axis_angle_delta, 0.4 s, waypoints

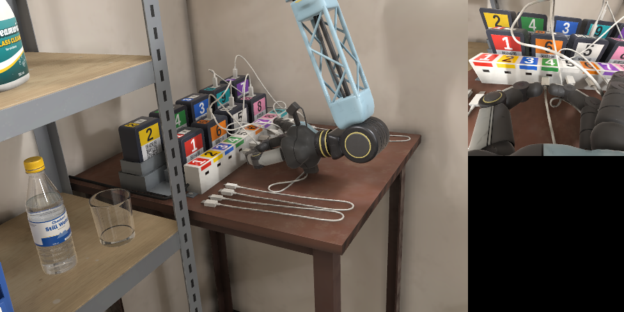R 655 -176 47, 96 -13 -23, -12 -99 3, 8, tips 0 -18 158, 30 121 160, 0 14 160, -30 125 157. Base. Camera 191 822 484, 43 -82 -37, -90 -43 -9

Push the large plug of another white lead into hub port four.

position: 0.0 -0.8 -0.2; rotation: -0.49 0.62 -0.61 0.1; gripper: 0.0; thumb: 0.0 1.3 -0.8; index: 0.0 0.0 0.0; middle: 0.0 -2.2 -1.4; ring: 0.0 0.1 -0.1
